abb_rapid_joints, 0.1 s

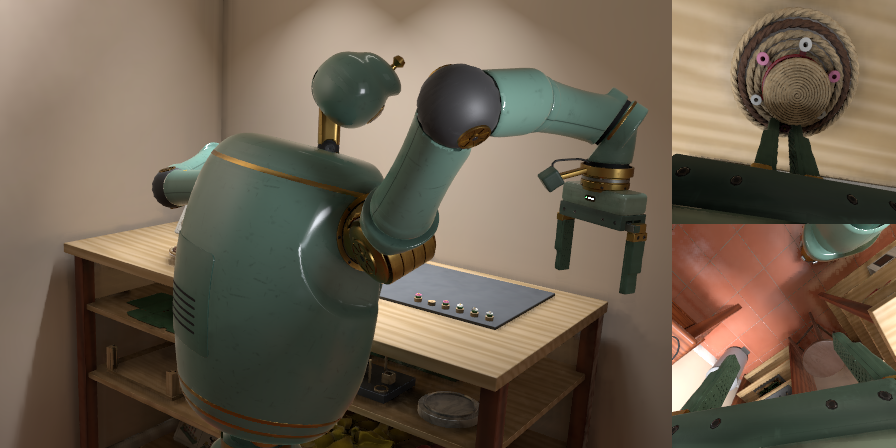R joints 38 136 -15 122 164 -98 42, 324 -422 278, 0 0 -100, 0 100 0, 110. L joints 129 117 -102 69 115 -119 15, 176 765 59, -1 0 -100, -37 93 0, 13. Torso joints 219. Base. Camera -490 -1164 565, 46 86 -22, 88 -47 5
T_ROB_R: MoveAbsJ [38.1,136.5,-15.1,122.2,163.7,-97.7,41.9], vmax, fine, tool0;
T_ROB_R: g_MoveTo 110.0;
T_ROB_L: MoveAbsJ [129.4,116.6,-101.7,68.8,115.4,-119.3,14.9], vmax, fine, tool0;
T_ROB_L: g_MoveTo 12.8;
Set_torso [219.2];
Set_base [0.0,0.0,0.0];

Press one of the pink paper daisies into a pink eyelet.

T_ROB_L: MoveAbsJ [129.3,116.6,-101.7,68.8,115.4,-119.3,14.9], vmax, fine, tool0;
T_ROB_L: g_MoveTo 0.3;
